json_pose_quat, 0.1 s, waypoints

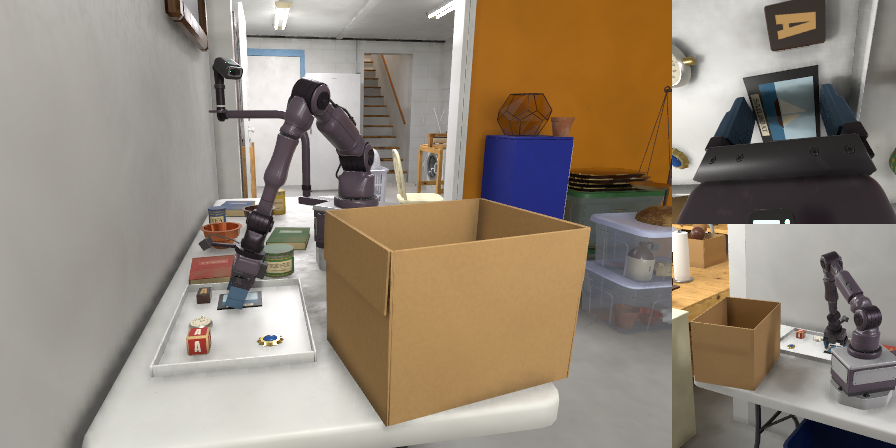R 401 -76 22, 26 -24 -94, -69 -73 0, 81. Camera 1015 652 424, -79 -56 -24, -58 81 0
{"arm": {"position": [0.401, -0.076, 0.022], "rotation": [0.065, 0.914, -0.363, 0.168], "gripper": 0.081}}

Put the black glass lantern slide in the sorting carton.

{"arm": {"position": [0.401, -0.076, 0.059], "rotation": [0.066, 0.914, -0.362, 0.170], "gripper": 0.076}}
